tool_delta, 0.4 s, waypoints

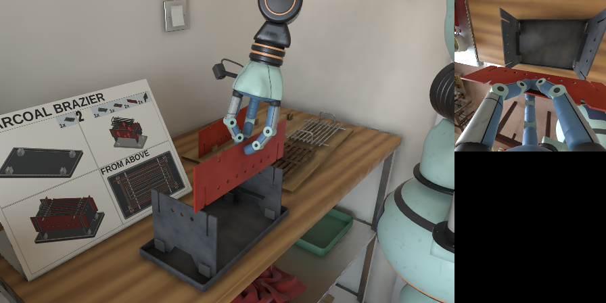R 34 298 657, -22 96 -18, 87 28 40, 0, tips 0 -6 145, 4 3 146, -9 5 146. Base. Camera 525, 0 43 90, 100 -1 0

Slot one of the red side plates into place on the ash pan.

R507516551499498500531t500522484i470482473m530483475
